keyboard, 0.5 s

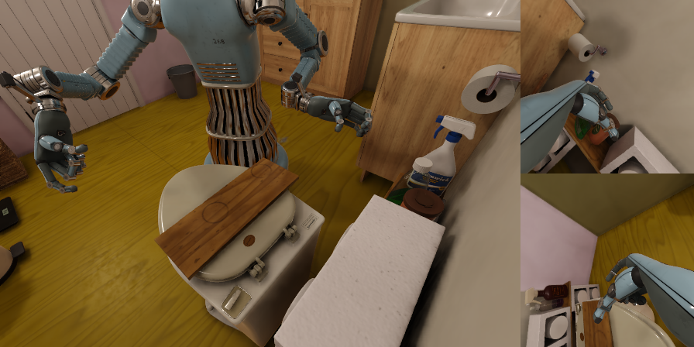R -454 332 407, 92 18 -36, -37 73 -57, 48, tips 16 38 127, 16 137 128, 7 69 81, -9 63 72, -21 61 63. L 230 367 570, -5 17 -98, -100 -1 5, 51, tips 16 -53 128, 25 -120 127, 6 -121 127, -11 -122 122, -28 -125 106. Camera 550, -5 68 73, 100 7 0

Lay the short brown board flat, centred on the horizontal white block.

R> d5 f63 s41 i20 e2 j1 middle 0 0 1 L> d7 f57 w9 i8 e16 j2 x1 thumb 0 2 0 index 0 -3 0 middle 0 -2 0
